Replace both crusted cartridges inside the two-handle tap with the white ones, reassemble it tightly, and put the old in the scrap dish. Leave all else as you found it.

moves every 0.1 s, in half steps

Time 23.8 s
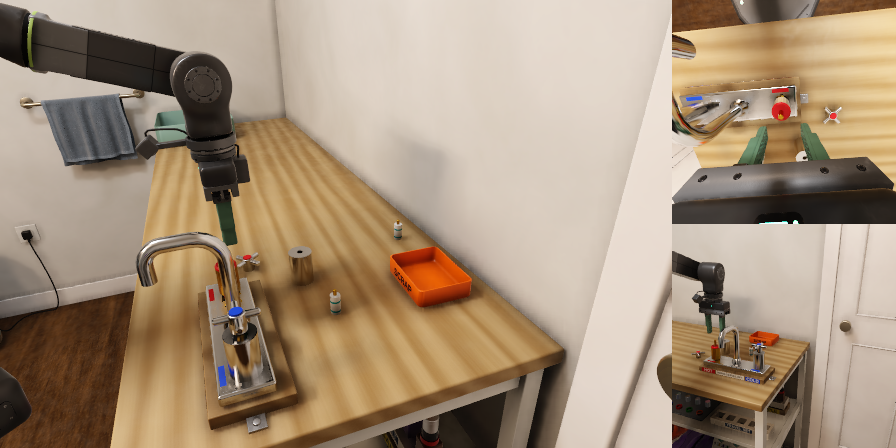C527 R451579397500600500476500597047e369481381

R483542488500598500500
R491548495500582500500
R497550500500562500500
R498546501500536500500
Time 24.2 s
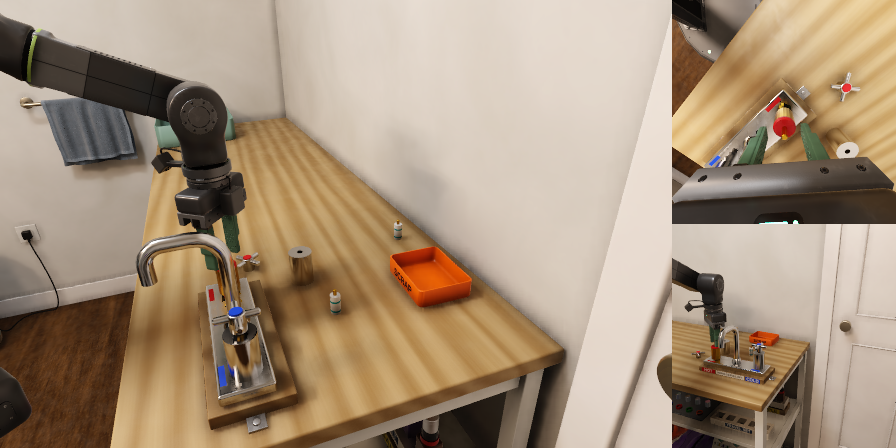C527 R449590395500600500537500593047e372482382

R497536500500512500460
R497518500502502499460
R497504500502500499460
R497498500500498500464
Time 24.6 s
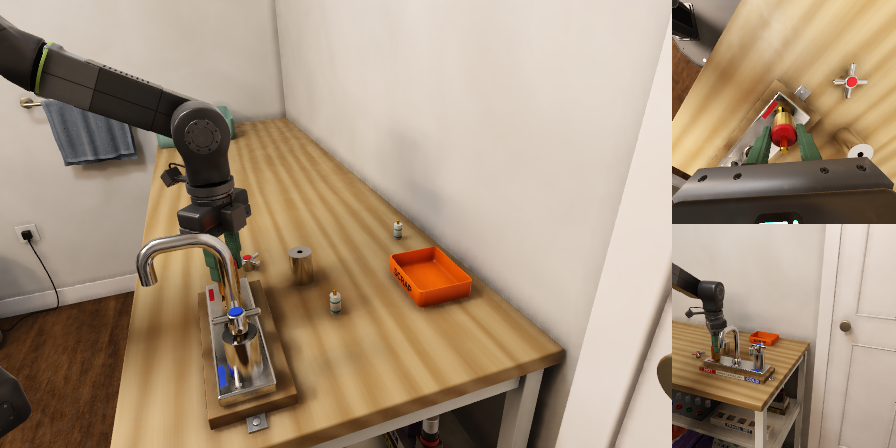C527 R449595395500600500543500590035e374483383

hold
hold
R497498500500476500500
R497498500500450500500
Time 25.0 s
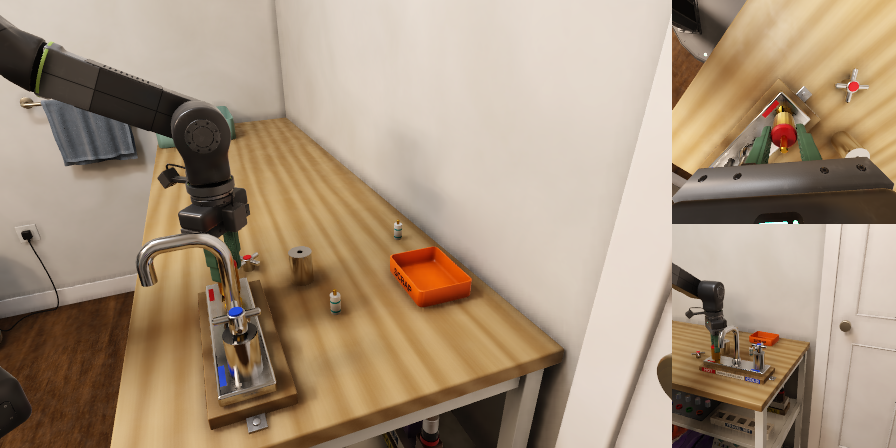C527 R449595395500600500532500595034e374483383

R497498500500422500500
R497498500500402500500
R497498500500394500500
R497498500500392500500
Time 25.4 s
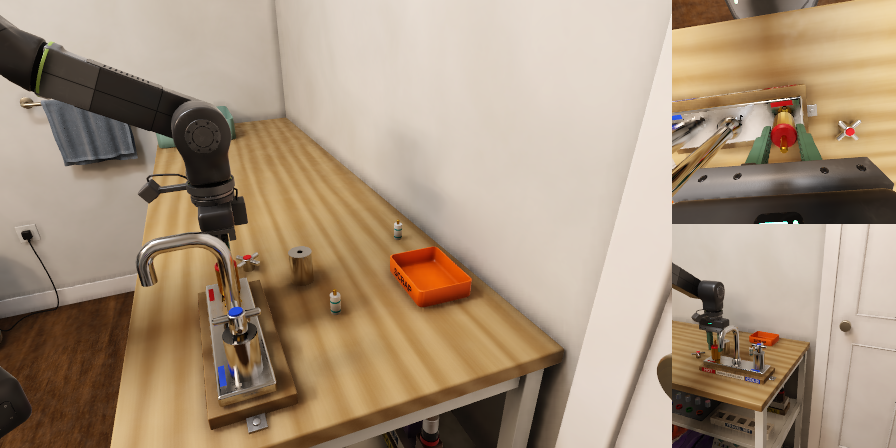C527 R449595395500600500461500592034e374483383

R499498498500392500500
R499498498500392500500
R499498498500394500500
R499498498500394500500
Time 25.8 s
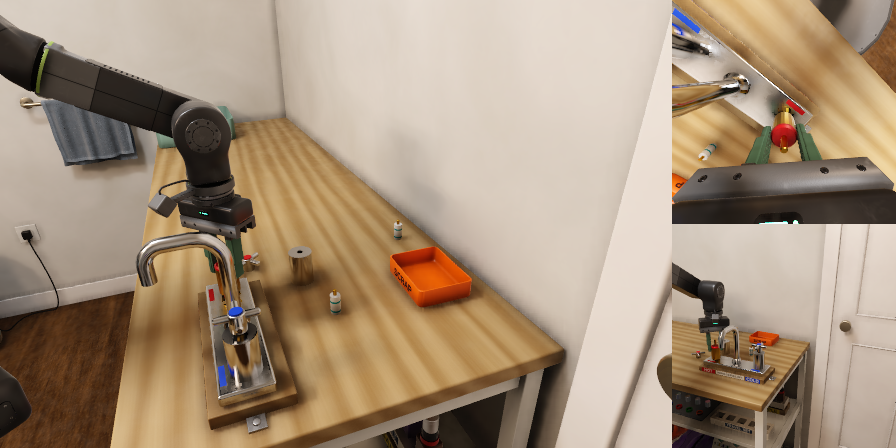C527 R449595396500600500407500536034e374483383

R499498498500392500500
R499498498500392500500
R499498498500394500500
R499498498500394500500
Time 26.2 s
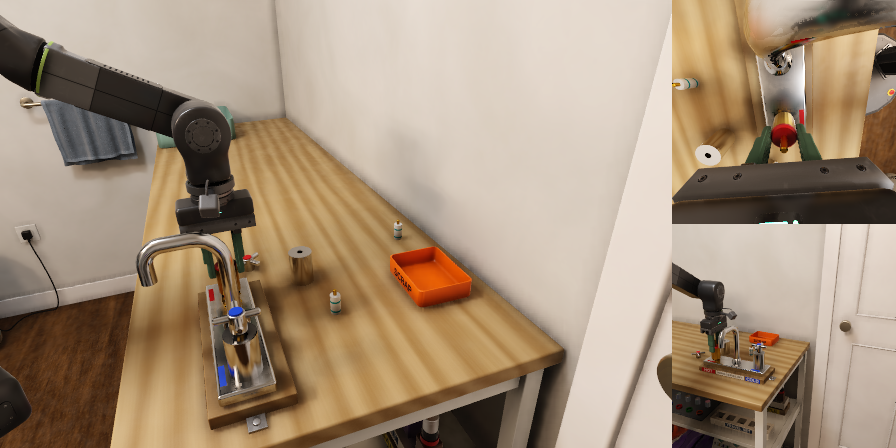C527 R449595396500600500410500457034e374483383

R499498498500392500500
R499498498500392500500
R499498498500394500500
R499498498502402499510
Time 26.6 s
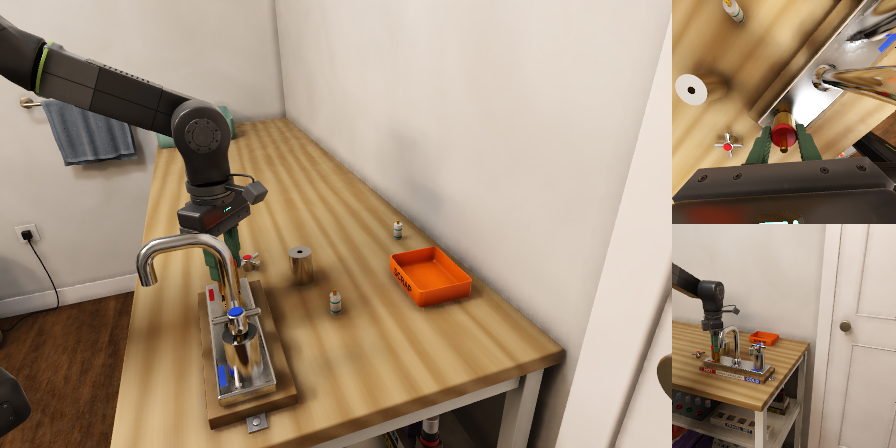C527 R449595395500600500468500405034e374483383

R499498498502438499509
R499498498500478500500
R499498498500496500500
hold
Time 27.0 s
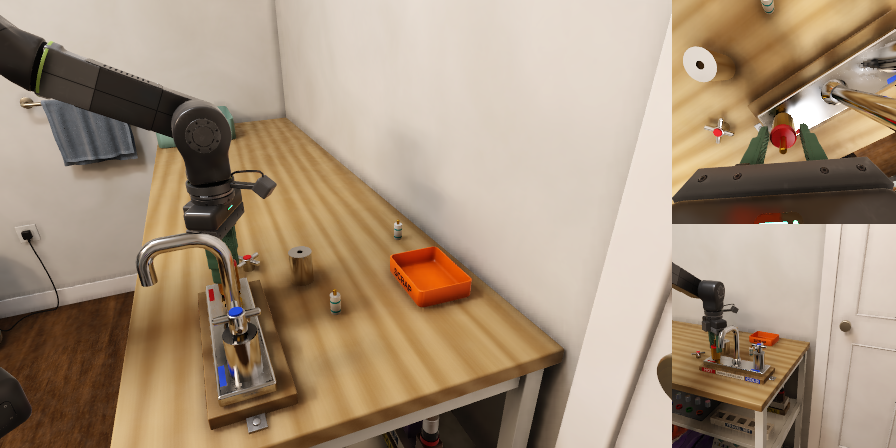C527 R449595395500600500486500401043e374483383

hold
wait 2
R498498501500548500500
R498498501500594500500
R497500500500610500500
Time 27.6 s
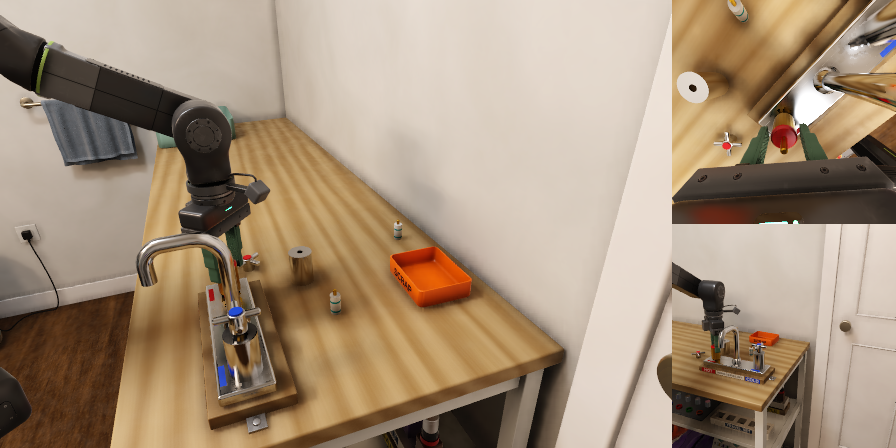C527 R449595395500600500453500412043e374483383

R497500500500612500500
R497498500500612500500
R497498500500612500500
R497498500500612500500
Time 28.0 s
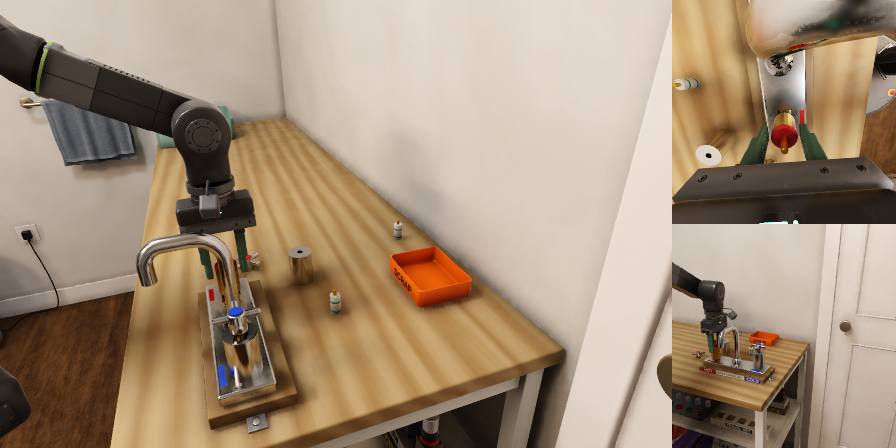C527 R449595395500600500403500476043e374483383

R497498500500612500500
R497498500500612500500
R497498500500612500500
R497498500500612500500
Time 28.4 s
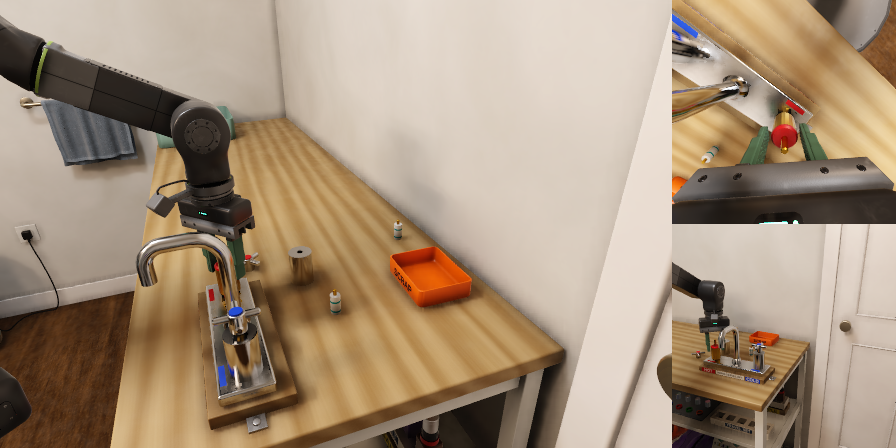C527 R449595395500600500418500557043e374483383

R498498501500612500500
R498498501500612500500
R497498500500612500500
R497498500500612500500
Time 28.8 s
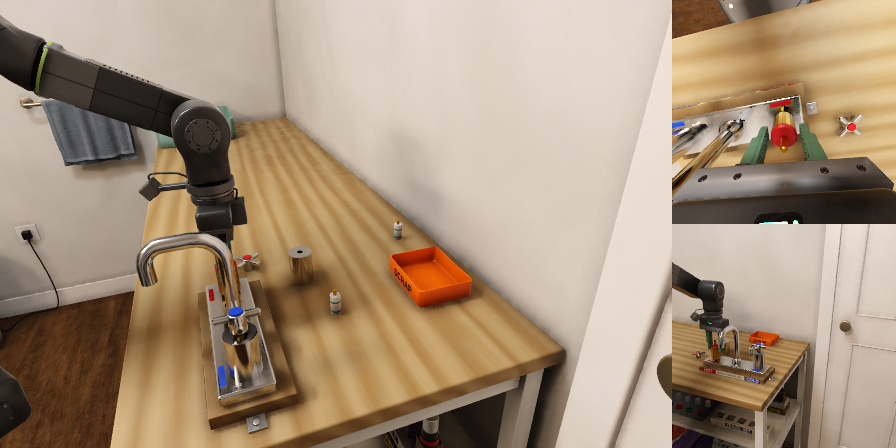C527 R449595395500600500488500599043e374483383

R497500500500612500500
R497500500500612500500
R497498500500612500500
R497498500500612500500
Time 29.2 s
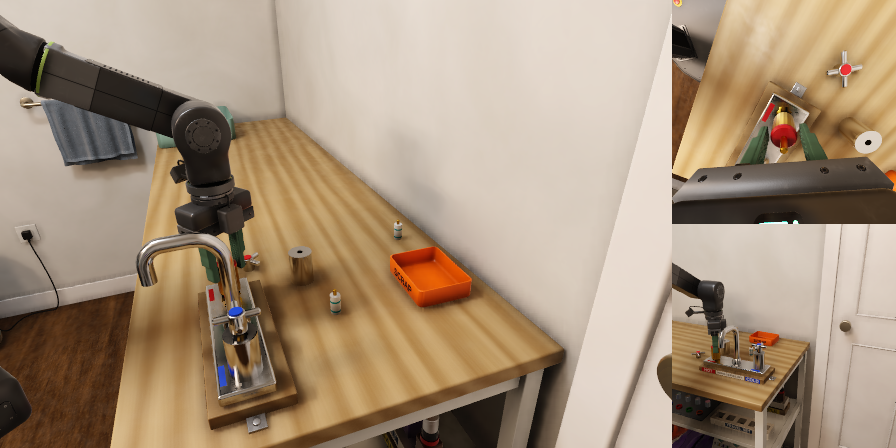C527 R449595395500600500567500575043e374483383

R497498500502612499500
R497498500502612499500
R497498500500612500500
R498498501500612500500
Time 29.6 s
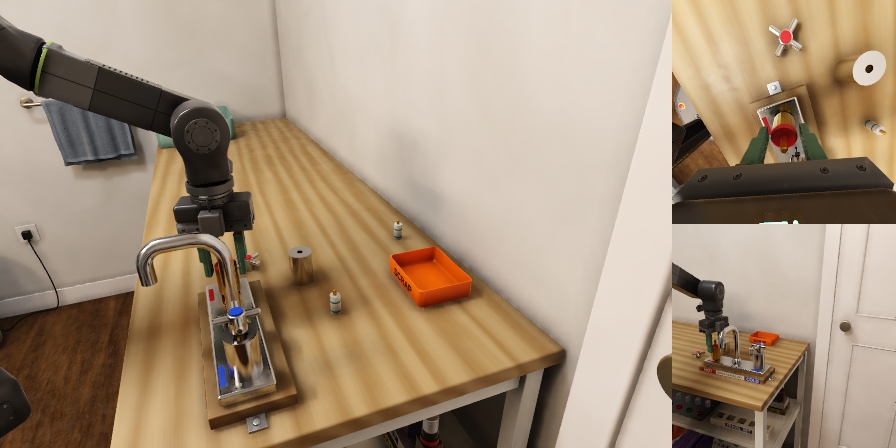C527 R449595395500600500600500500043e374483383

R498498501500608500500
R497498500500582500500
R497498500500550500460
R497498500500522500460
